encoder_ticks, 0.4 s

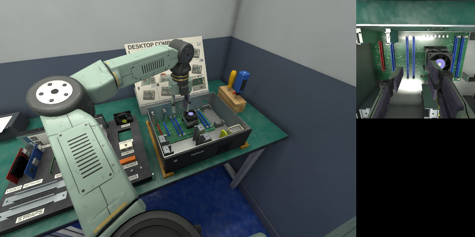R joints -25 110 86 95 70 92 -71, 697 -218 100, 0 0 -100, 1 -100 0, 46. Torso joints 614. Base. Camera 233 -29 513, 67 -26 -69, -36 -93 0
1762,3297,3028,3130,2847,3092,1235,46,614,0,0,2048

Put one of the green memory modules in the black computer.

1590,3290,2975,3210,2840,3116,1314,18,613,0,0,2048
